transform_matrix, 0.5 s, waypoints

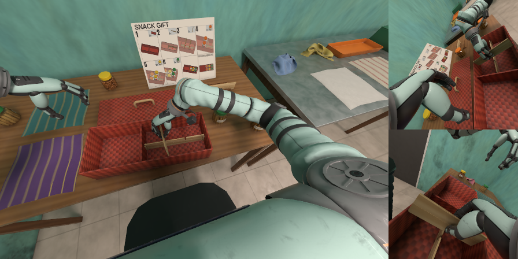R 386 8 101, -26 11 -96, 20 98 6, 0, tips 11 34 104, 18 43 106, 3 47 105. L 451 221 252, 0 0 -100, -57 82 0, 56, tips 13 -5 104, 18 -74 105, 3 -73 105. Base. Head -17 52. Camera 134 -21 543, 48 -18 -86, -29 -96 4
right matrix: -0.945 0.201 -0.258 0.386 0.176 0.978 0.114 0.008 0.275 0.063 -0.959 0.101; gripper: 0.000; thumb: 0.011 0.034 0.104; index: 0.018 0.043 0.106; middle: 0.003 0.047 0.105
left matrix: -0.822 -0.570 0.004 0.451 -0.570 0.822 -0.001 0.221 -0.003 -0.003 -1.000 0.252; gripper: 0.056; thumb: 0.013 -0.005 0.104; index: 0.018 -0.074 0.105; middle: 0.003 -0.073 0.105
base: 0.000 0.000 0.000
head: -0.300 0.902

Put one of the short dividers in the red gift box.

right matrix: -0.957 0.100 -0.272 0.386 0.080 0.993 0.087 0.007 0.279 0.061 -0.958 0.102; thumb: 0.018 0.044 0.101; index: 0.017 0.036 0.103; middle: 0.004 0.041 0.103
left matrix: -0.822 -0.570 0.005 0.451 -0.570 0.822 -0.001 0.221 -0.003 -0.003 -1.000 0.252; thumb: 0.013 -0.006 0.104; middle: 0.003 -0.074 0.105
